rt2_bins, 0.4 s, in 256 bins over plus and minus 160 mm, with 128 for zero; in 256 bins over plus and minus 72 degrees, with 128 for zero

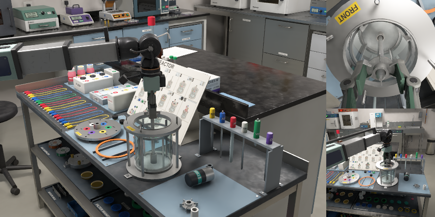R 663 -370 999, 1 0 -100, 51 86 0, 43. Base. Camera -18 -1361 1501, 55 75 -38, 80 -60 -2

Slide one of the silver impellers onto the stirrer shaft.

0 128 128 120 128 128 128 167 128 128 128
